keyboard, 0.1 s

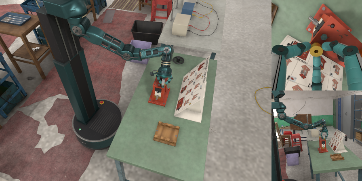R 167 1028 967, 0 100 0, 22 0 98, 28, tips 0 -23 151, 19 11 151, -18 11 151. Base. Camera 1233, -2 75 66, 100 2 0

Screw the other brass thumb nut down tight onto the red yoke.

> a1 r1 s1 q13 x1
